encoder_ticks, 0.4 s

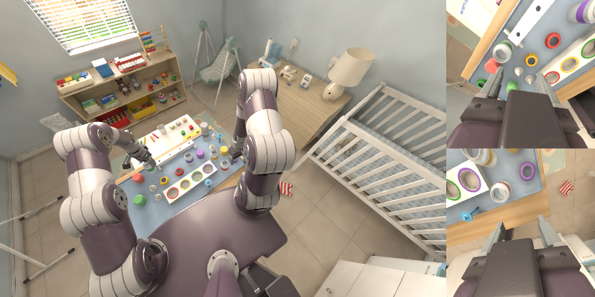R joints 24 14 47 113 -6 6 -17, 290 -297 208, -1 0 -100, -2 -100 1, 70. L joints -6 57 6 83 0 34 -45, 527 141 196, -1 0 -100, -77 -64 0, 70. Torso joints 854. Base. Camera 0 -37 936, 46 -26 -85, -50 -87 0
2324,2208,2586,3334,1980,2119,1854,70,1984,2695,2122,2989,2050,2437,1536,70,854,0,0,2048

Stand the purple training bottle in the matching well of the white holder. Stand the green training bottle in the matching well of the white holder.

2110,2299,2540,3228,2052,2177,1994,70,2031,2835,2078,2816,2044,2504,1375,70,855,0,0,2048
